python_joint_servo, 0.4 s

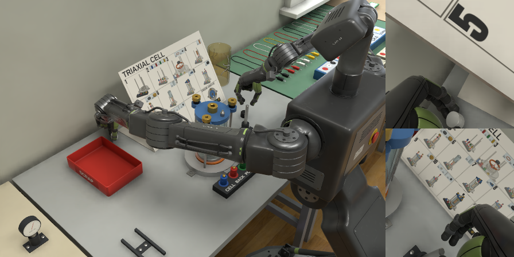R joints 94 55 -93 138 58 -73 69, 389 -132 132, 0 0 -100, 94 34 0, 21, tips 15 29 124, 24 65 126, 7 65 125, -10 40 66, -22 39 59. L joints 85 22 -110 33 125 -41 -31, 707 228 19, 0 0 -100, -87 50 0, 17, tips 15 -30 124, 24 -63 126, 6 -62 125, -9 -41 58, -21 -40 52. Torso joints 364. Base. Camera -288 909 965, 53 -59 -62, -74 -67 1
right.servo_j([1.642, 0.966, -1.625, 2.413, 1.005, -1.273, 1.202])
right.gripper.move(0.021)
right.move_thumb(0.015, 0.029, 0.124)
right.move_index(0.024, 0.065, 0.126)
right.move_middle(0.007, 0.065, 0.125)
right.move_ring(-0.010, 0.040, 0.066)
right.move_little(-0.022, 0.039, 0.059)
left.servo_j([1.484, 0.387, -1.919, 0.579, 2.179, -0.708, -0.538])
left.gripper.move(0.017)
left.move_thumb(0.015, -0.030, 0.124)
left.move_index(0.024, -0.063, 0.126)
left.move_middle(0.006, -0.062, 0.125)
left.move_ring(-0.009, -0.041, 0.058)
left.move_little(-0.021, -0.040, 0.052)
torso.move(0.364)
base.move(0.000, 0.000, 0.000)

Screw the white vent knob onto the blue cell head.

right.gripper.move(0.020)
right.move_index(0.024, 0.065, 0.125)
right.move_little(-0.021, 0.039, 0.060)
left.servo_j([1.495, 0.393, -1.921, 0.592, 2.172, -0.712, -0.526])
left.gripper.move(0.002)
left.move_thumb(0.017, -0.041, 0.121)
left.move_index(0.022, -0.056, 0.124)
left.move_middle(0.006, -0.058, 0.124)
left.move_ring(-0.010, -0.043, 0.056)
left.move_little(-0.021, -0.041, 0.051)
